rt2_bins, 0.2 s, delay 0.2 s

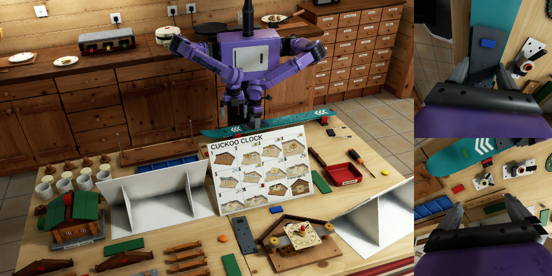R 507 -149 208, 0 0 -100, 0 100 0, 94. L 372 -21 65, 0 0 -100, 98 17 0, 61. Base. Camera 1932 -328 1078, -82 2 -57, 7 100 -6

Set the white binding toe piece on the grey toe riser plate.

0 128 128 111 128 128 87 109 129 131 146 128 128 128 88 128 128 128
